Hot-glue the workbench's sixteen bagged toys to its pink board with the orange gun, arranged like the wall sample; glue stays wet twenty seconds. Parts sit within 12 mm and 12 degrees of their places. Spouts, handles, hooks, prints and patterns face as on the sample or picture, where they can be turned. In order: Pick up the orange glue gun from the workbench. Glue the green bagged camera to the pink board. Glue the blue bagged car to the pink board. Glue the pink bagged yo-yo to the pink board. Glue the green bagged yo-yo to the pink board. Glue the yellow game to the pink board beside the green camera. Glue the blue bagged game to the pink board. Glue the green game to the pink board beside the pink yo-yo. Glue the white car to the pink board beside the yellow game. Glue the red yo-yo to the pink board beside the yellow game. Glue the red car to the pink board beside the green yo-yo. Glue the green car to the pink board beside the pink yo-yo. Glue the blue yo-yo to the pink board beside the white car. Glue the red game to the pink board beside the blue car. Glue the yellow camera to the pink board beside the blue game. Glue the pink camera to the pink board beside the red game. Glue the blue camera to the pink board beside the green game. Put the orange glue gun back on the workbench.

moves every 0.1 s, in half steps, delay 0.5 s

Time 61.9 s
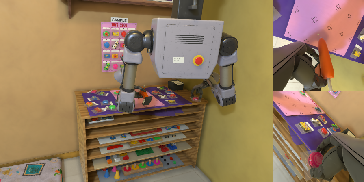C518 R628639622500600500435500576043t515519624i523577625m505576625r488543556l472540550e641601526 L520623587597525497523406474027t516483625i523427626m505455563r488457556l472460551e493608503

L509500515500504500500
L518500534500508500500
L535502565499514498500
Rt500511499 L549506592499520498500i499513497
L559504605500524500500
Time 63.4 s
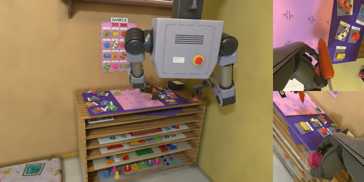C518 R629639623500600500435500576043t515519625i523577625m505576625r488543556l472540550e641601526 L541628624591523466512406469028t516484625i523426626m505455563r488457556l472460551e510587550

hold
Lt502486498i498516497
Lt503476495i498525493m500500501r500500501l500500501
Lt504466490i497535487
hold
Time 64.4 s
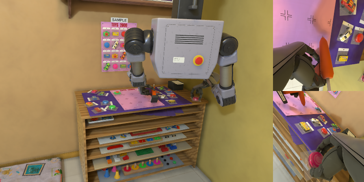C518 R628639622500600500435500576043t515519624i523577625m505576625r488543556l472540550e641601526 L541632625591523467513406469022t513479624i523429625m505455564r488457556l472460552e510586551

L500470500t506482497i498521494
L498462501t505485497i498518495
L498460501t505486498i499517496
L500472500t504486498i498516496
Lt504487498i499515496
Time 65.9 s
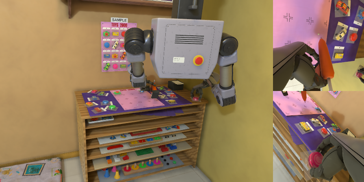C518 R628639622500600500435500576043t515519624i523577625m505576625r488543556l472540550e640601526 L540623624592523467513406469028t516483625i523426626m505455563r488457556l472460551e510587550

B481560569
B480560569
B481557566
B484550558
B487542549
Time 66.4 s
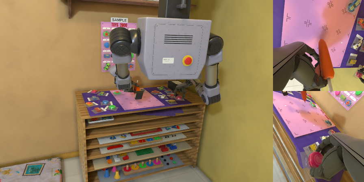C518 R582639623500600500423500564043t515519624i523577625m505576625r488543556l472540550e611601530 L496623610596523484518406472028t516484625i523426626m505455563r488457556l472460551e479587531

B490532538
B494521524
Rt500511498 B498508509
hold
hold
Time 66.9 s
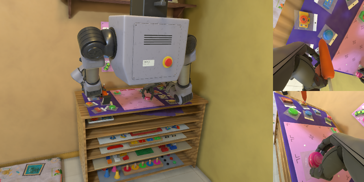C518 R522639611500600500410500544043t515519624i523577625m505576625r488543556l472540550e572601528 L441623578597523506524406477028t516484625i523426626m505455563r488457556l472460551e443587498

hold
hold
hold
hold
hold
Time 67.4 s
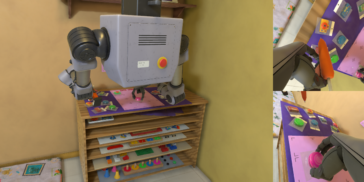C518 R513639608500600500408500540043t515519624i523577625m505576625r488543556l472540550e566601527 L433623572597523511525406478028t516484625i523426626m505455563r488457556l472460551e438587491

hold
hold
R499510503
R499522503500498500500 Lt502489499
R498538501
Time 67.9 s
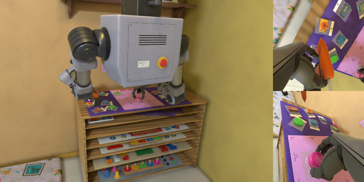C518 R513639608500600500408500540043t515519624i523577625m505576625r488543556l472540550e566601527 L433623572597523510525406478028t516484625i523426626m505455563r488457556l472460551e438587491

R498548501
R500542500
R500528500t501509499i500496500m500496499
R500514500t500503500i500499500m500499500
Rt500499500i500501500m500501500
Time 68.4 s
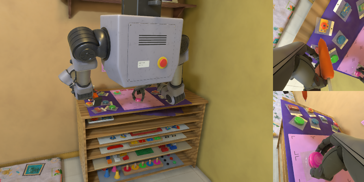C518 R512644608500600500408500539043t515519624i523577625m505576625r488543556l472540550e564601526 L433623572597523511525406478028t515484625i523426626m505455563r488457556l472460551e438587491

R500500500
Rt500499500i500501500m500501500
Ri500501500m500501500
Rt500497500i500503500m500503500
Rt500496500i500503500m500504500
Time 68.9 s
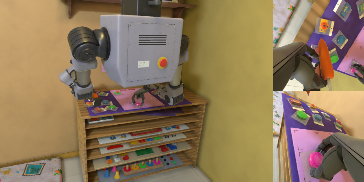C518 R512650608500600500408500539045t515518625i523578625m505577625r488543556l472540550e563602525 L433623571597523510525406478028t515484625i523426626m505455563r488457556l472460551e438587491

Rm500502500r500499502l500499502
Rm500501500r500498506l500499504
Rr500497507l500499504
Rr500499506l500499505
Rr500500504l500499504
Rr500500503l500499504
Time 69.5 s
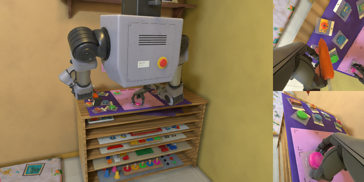C518 R512650608500600500408500539053t514513625i524581625m505581625r488542556l472540551e563602525 L433623571597523510525406478028t515484625i523426626m505455563r488457556l472460551e438587491

hold
R501496502 L499498498
R500478500 L493498492505498504500
R497460499t501498500i500501500m500502500 L488498484513496511500
R484454493500492500500t501496500i500503500m500504500 L479498468526492519500
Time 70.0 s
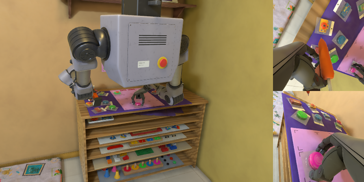C518 R512650608500600500408500539054t514513625i524581625m505581625r489540565l473538558e563602525 L433623571597523510525406478028t515484625i523426626m505455563r488457556l472460551e438587491

R464460487500478500500t500497500m500503500 L470496455534488526500
R427476476500458500500 L464496447539486530500
R397492464500440500500 L464496447539486530500
R379498458500430500500 L463494450539488530500
R376500458500426500500 L465494449540488532500
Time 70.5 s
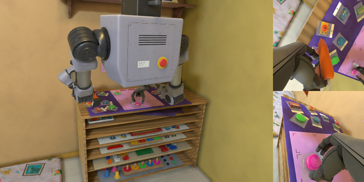C518 R511643608500600500407500537057t515511625i524583625m505583625r489540566l473538559e563602526 L430623568594530516534411469029t515484625i523426626m505455563r488457556l472460551e441592485

R374500457500426500500 L466496448542486531500
R381498457500430500500 L468498451538488528500
R408498467500446500500 L476498463529490520500
R439498481500464500500 L484498477519494512500
R474500492500482500500 L495498491510498505500
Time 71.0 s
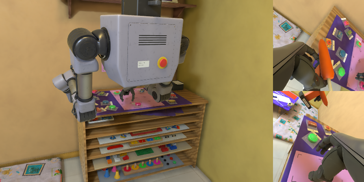C518 R484641599500600500401500483060t515510625i524584625m505584625r489540566l473538559e537599531 L420623555579545541562441447029t515484625i523426626m505455563r488457556l472460551e448605459

hold
R500500500
L500500500
R500500500
R500510500500502500500
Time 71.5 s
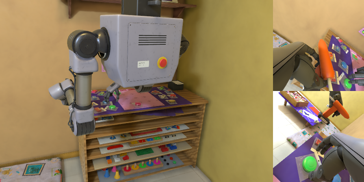C518 R463640591500600500418500443060t515510625i524584625m505584625r489540566l473538559e516588536 L413623547567547558574467441029t515484625i523426626m505455563r488457556l472460551e450609441

R499522498
R499538498499502498500
R500550500t500502500i500498500m500498500
R501544502t500505500i500495500m500495500
R500526500i500498500m500498500
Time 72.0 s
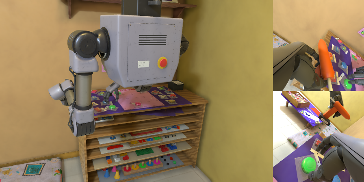C518 R463641591500600500418500443060t515510625i524584625m505584625r489540566l473538559e516588536 L414623547567546558574467441029t515484625i523426626m505455563r488457556l472460551e450609441

R500512500t500501500
Ri500499500m500499500
Rt500504500i500497500m500497500
Rt501508499i500495500m500496500r500500497l500500497 Lt504487498
Rt501511499i500494500m500495500
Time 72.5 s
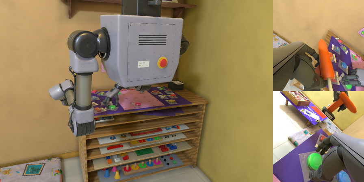C518 R463651590501600500417500444053t515513625i524581625m505581625r489540566l473538559e516587537 L414623547567546558574467441029t515484625i523426626m505455563r488457556l472460551e450609441

Rt501511498m500496499r500500497
Rt501511498i499493499m500494499r500500497l500500498
Ri499492499l500500498
Rr500500497l500500498
Rr500501497l500501498
